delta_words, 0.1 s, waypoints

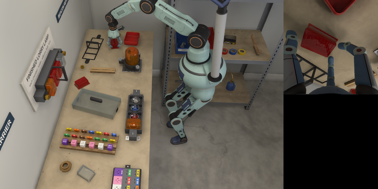R -211 1287 1636, 0 100 0, 15 0 -99, 89, tips 0 -96 140, 26 16 147, -26 15 147. Base. Camera 1323, 0 76 65, 100 0 0

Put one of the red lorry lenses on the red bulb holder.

R down 10 near 1 ccw 1 close 1t500501501i499501500m500500500 B500500500
